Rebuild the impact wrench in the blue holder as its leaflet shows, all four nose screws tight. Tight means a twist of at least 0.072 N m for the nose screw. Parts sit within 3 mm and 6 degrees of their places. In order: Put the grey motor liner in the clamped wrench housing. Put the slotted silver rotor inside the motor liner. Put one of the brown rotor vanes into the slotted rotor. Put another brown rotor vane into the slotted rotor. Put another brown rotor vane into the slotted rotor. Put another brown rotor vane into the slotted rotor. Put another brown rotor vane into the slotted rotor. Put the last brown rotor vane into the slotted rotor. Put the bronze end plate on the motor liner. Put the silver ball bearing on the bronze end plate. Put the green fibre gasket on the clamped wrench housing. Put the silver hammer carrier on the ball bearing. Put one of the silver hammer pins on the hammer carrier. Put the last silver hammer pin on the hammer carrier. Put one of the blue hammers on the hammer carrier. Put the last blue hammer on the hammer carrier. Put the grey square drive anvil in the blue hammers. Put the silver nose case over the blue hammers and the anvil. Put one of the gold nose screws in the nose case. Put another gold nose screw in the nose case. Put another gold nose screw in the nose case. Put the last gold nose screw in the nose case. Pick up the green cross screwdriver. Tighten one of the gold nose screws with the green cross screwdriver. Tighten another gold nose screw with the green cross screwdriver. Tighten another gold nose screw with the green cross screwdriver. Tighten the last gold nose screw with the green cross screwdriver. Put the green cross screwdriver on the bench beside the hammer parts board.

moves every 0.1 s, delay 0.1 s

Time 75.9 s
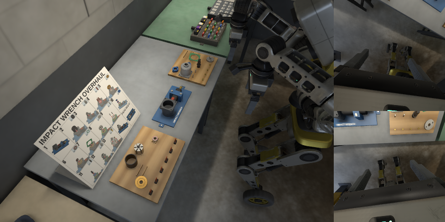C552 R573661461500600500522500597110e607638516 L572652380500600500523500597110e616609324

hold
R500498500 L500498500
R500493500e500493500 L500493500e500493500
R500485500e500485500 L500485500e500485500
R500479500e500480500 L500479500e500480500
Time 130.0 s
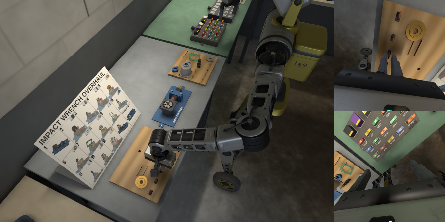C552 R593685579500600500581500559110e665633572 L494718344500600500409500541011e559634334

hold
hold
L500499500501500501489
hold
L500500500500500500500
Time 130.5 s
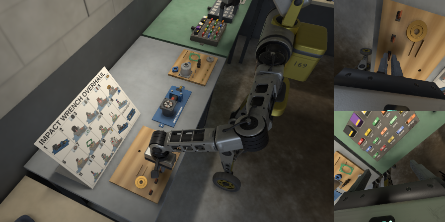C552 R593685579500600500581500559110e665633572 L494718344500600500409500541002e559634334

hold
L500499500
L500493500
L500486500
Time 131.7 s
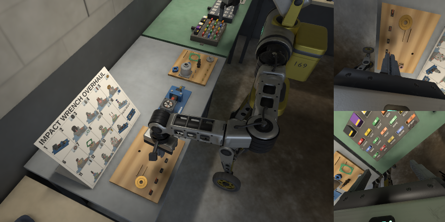C552 R593685579500600500581500559110e665633572 L494695354500600500415500552002e562633333

L502500548500518500500
L502501547500518500500
L502501547500518500500
L502500548501518500500
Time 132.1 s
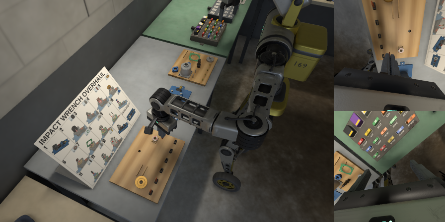C552 R593685579500600500581500559110e665633572 L495695375500600499432500574002e554633337

L501500548501518500500
Re500500501 L501500547500518499500e474499517
L502500547500518499500e472497519
L502499548501518500500
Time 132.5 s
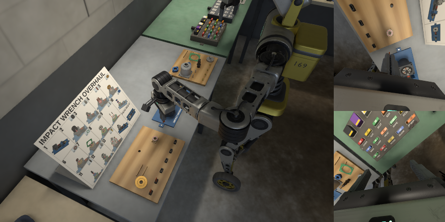C552 R593685579500600500581500559110e665634572 L496695396500600499455501589002e543633345

L502500547501518500500
L501501546500518500500
L501504540500515500500
L501508531500512500500
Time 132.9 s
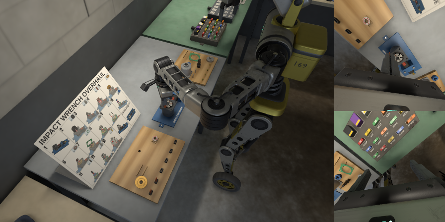C552 R593685579500600500581500559110e665634572 L496695417500600500482501598002e532634356

L501513518501507500500
L500516506
L500510500
hold
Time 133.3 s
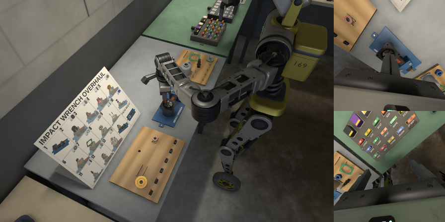C552 R593685579500600500581500559110e665634572 L497701423501600500490500599002e529636359

L500500500
L500500500
hold
L500501500
L500502500499499501500
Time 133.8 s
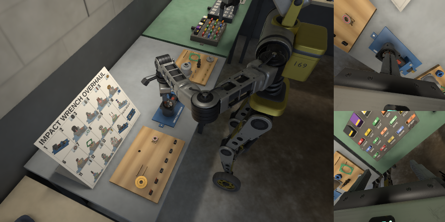C552 R593685579500600500581500559110e665634572 L497701423500600500490500599002e529636359

L500505500
L500507500500500500500
L500510500
L500513500
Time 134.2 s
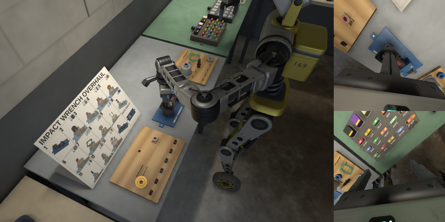C552 R593685579500600500581500559110e665634572 L497704423500600500489500599002e529637360

L500515500
L500514500
L500509500
hold
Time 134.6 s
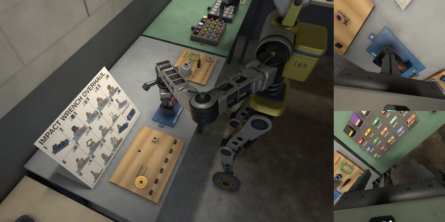C552 R593685579500600500581500559110e665634572 L497710423500600500489500599002e529639360

hold
L500500500500500500515
L500500500500500500507
L500498500
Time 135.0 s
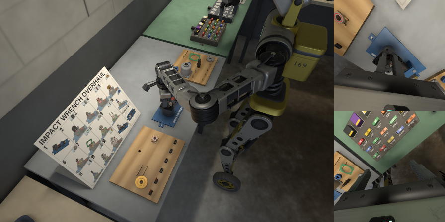C552 R593685579500600500581500559110e665634572 L497710423500600500489500599007e529639360

L500491500
L500482498500499500500
L499477486500495500500
L497477472500491500500
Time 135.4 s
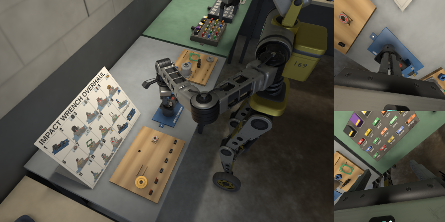C552 R593685579500600500581500559110e665634572 L497704422500600500488500599008e529638360

L497486461500487500500
L496496453500485500500
L496500451500484500500
L496500450500483500512
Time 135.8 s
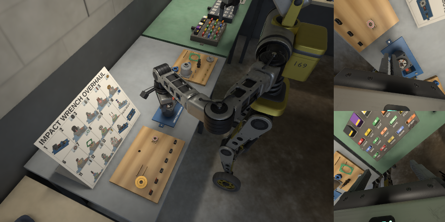C552 R593685579500600500581500559110e665634572 L495699401499600500465500593008e541635346

L496500450500483500500
L496500451500483500500
L496500451500484499500
L496500450499484500500
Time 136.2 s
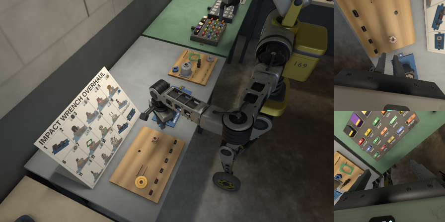C552 R593685579500600500581500559110e665634572 L493699379500600500442500581020e552634338

L496501450499483500500
L496500451500483500500
L495500451500484500500
L496500450500484500500
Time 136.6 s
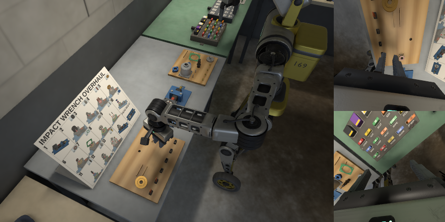C552 R593685579500600500581500559110e665634572 L491699357500600500423500564020e559633334

L496501451500483500500
L496504453499484500500
L497516464499488500500
L498527476499492500500
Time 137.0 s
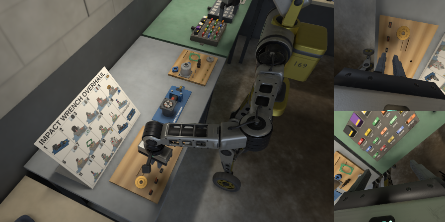C552 R593685579500600500581500559110e665634572 L489702337500600500410500544020e560633334

L499528488500496500500
L499521496
L500511500
hold
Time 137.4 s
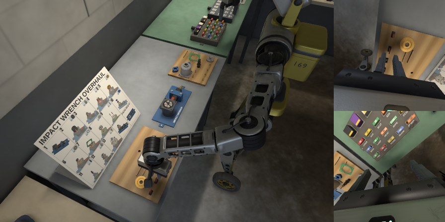C552 R593685579500600500581500559110e665634572 L489712334500600500409500541020e557634335

hold
hold
L500507500500500501491
L500514500
L500516501
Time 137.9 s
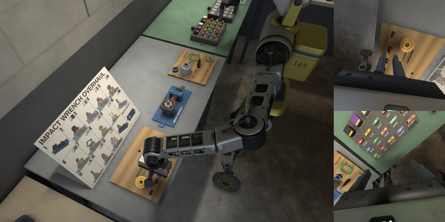C552 R593685579500600500581500559110e665634572 L489714334500600500409500541011e557634335

L500513500
L500508500
hold
hold
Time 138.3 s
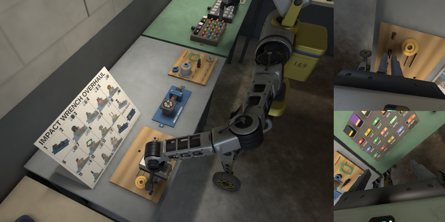C552 R593685579500600500581500559110e665634572 L489718334500600500409499541011e556635336

L500500500500500500489
hold
hold
hold
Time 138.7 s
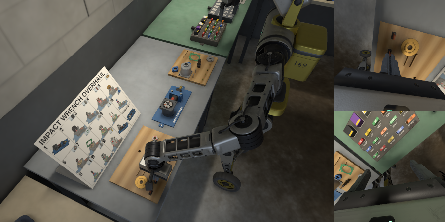C552 R593685579500600500581500559110e665634572 L489718334500600500409499541002e556635336

L500498500
L500493500
L500486500
L500480500
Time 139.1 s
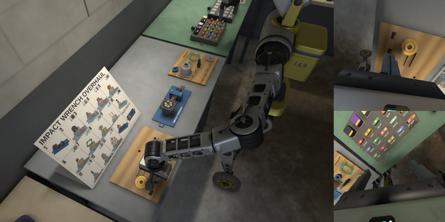C552 R593685579500600500581500559110e665634572 L489716334500600500409499541002e557634335

L500475500
L501465500
L500457502
L502461514500495499500
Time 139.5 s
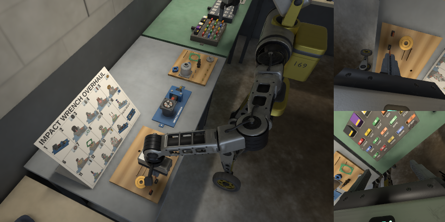C552 R593685579500600500581500559110e665634572 L489703334499600500409499541002e561632334

L503471529500490499500
L503484542500487500500
L504495550500484500500
L505501552500483499500
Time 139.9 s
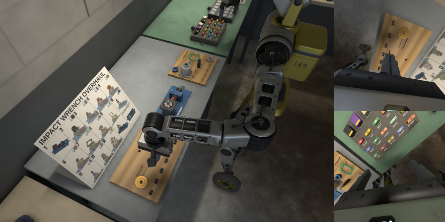C552 R593685579500600500581500559110e665634572 L491692348499600500403499526002e561632333

L505501552501483499500
L505500553501483500500
L506500553500483500500
L506501553500483500500
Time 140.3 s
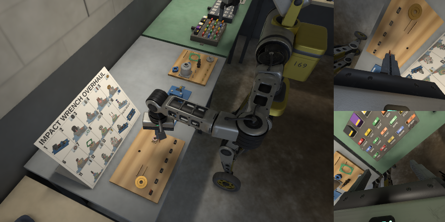C552 R593685579500600500581500559110e665634572 L493692372500600500400500500002e554633337

L505501552501482500500
L505500552501482500500e475503516
L505500552500483500500e472502520
L504500553500483500500
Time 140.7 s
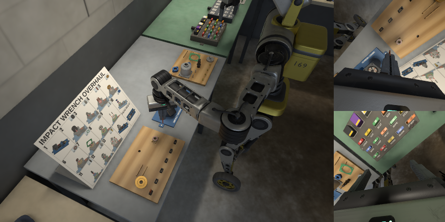C552 R593685579500600500581500559110e665633572 L496692395500600500404500474002e543635344

L505500552500482500500
L505500551501483500500
L505501548501484500500
L504508537500488500500
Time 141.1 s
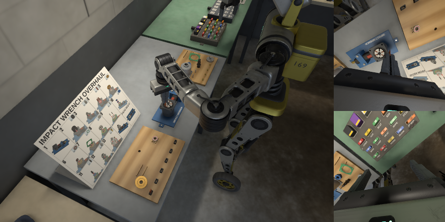C552 R593685579500600500581500559110e665634572 L498692418500600500414500450002e531638357

L502515523500492500500
L501519511
L500518503
L500511500
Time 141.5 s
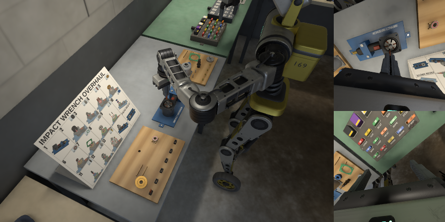C552 R593685579500600500581500559110e665634572 L499699427500600500419500441002e528641362

hold
hold
hold
L499501500
L498503500
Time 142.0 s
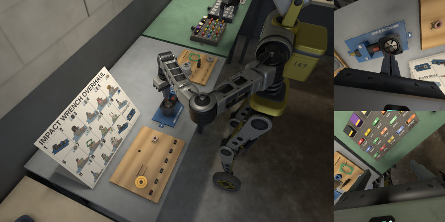C552 R593685579500600500581500559110e665634572 L499701427500600500419500441002e528641362

L499505500500501500500
L500507500
L500510500
L500513500e500501500
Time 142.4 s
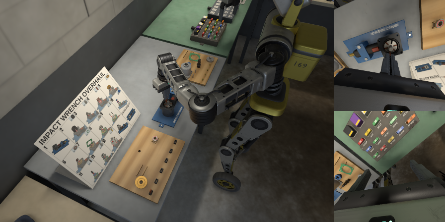C552 R593685579500600500581500559110e665634572 L498703427500600500419500442002e528642362

L500515500e500501500
L500514500
L500509500
hold
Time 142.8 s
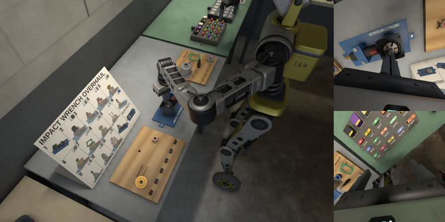C552 R593685579500600500581500559110e665634572 L498709427500600500419500442002e528643362

hold
L500500500500500500514
L500500500500500500507
hold
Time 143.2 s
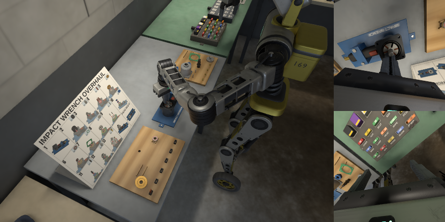C552 R593685579500600500581500559110e665634572 L498710427500600500419500442014e528643362

hold
L500495500
L500485500
L499478492500502501500
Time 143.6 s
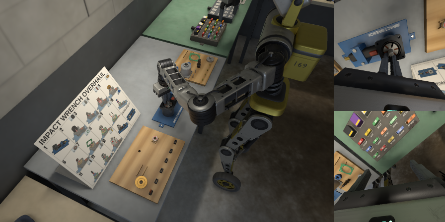C552 R593685579500600500581500559110e665634572 L498708427500600500419500442008e528642362

L497476477500506500500
L495482462500510500500
L494492453500513500500
L493498449500515500500
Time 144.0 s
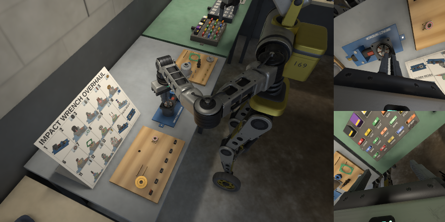C552 R593685579500600500581500559110e665634572 L497699415499600500412499452008e536638352

L492500449500515499500
L493501449500515499512
L493501448500514500500
L493500448500514500500
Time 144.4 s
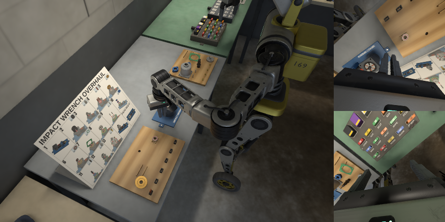C552 R593685579500600500581500559110e665634572 L493699392500600500404500473020e547636341

L493500448499515500500
L493500448499515500500
L493500449500515500500
L493500449500515500500
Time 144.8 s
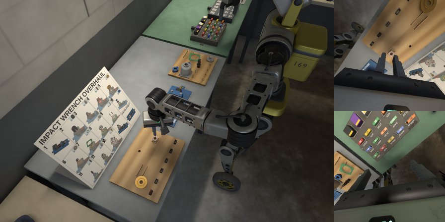C552 R593685579500600500581500559110e665634572 L490699369500600500400500495020e555634336

L493500448499515501500
L492500449499515501500
L493500448500515500500
L493500449500515500500
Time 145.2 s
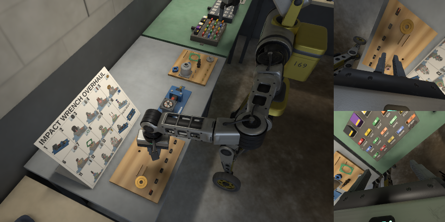C552 R593685579500600500581500559110e665634572 L487699346500600500402500518020e557633335

L493501449499515500500
L493509455499513500500
L495522466499510500500
L497529479499506500500
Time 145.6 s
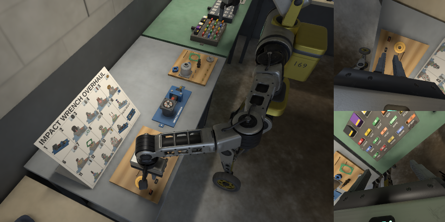C552 R593685579500600500581500559110e665634572 L484702325500600500407500537020e553635337

L498526491
L500517499500501500500
L500507501
L500502500
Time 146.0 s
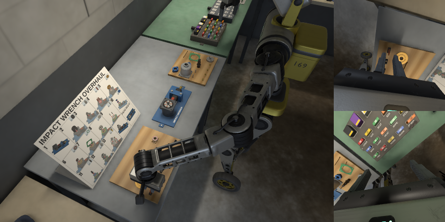C552 R593685579500600500581500559110e665634572 L483711321500600500409500541020e550637339

hold
hold
L500507500500500500491
L500514500
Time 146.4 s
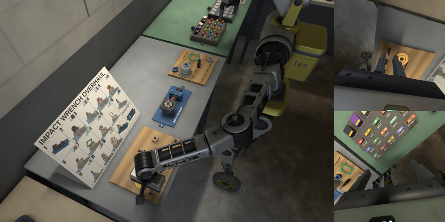C552 R593685579500600500581500559110e665634572 L483712321500600500409500541016e550638339

L500515501
L500513500
L500508500
hold
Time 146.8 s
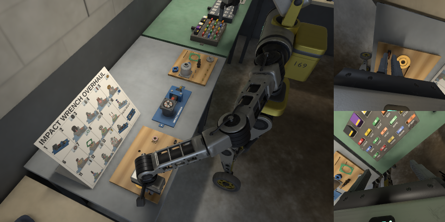C552 R593685579500600500581500559110e665634572 L483718321500600500409500541011e549640341

hold
L500499499499500500489
hold
L500500500
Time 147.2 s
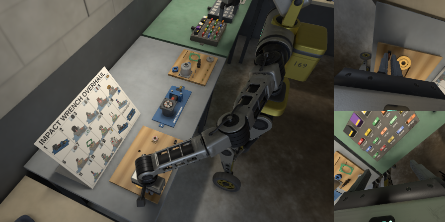C552 R593685579500600500581500559110e665634572 L483718321500600499409500541002e549640340

hold
L500499500
L500493500
L500486501
L500480501
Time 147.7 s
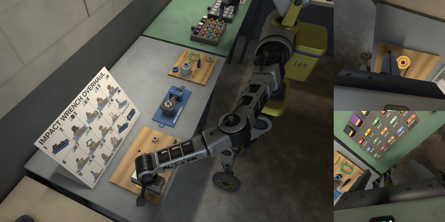C552 R593685579500600500581500559110e665634572 L483715321500600499409500541002e550638340

L500475500
L500465500
L501458503501499500500
L504465519501494500500
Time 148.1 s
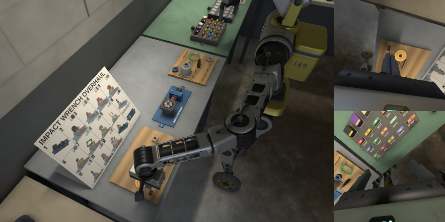C552 R593685579500600500581500559110e665634572 L484700322500600500409500540002e553635337

L507479537500489500500
L509491547500486500500
L511498551500484500500
L511501553501484499500
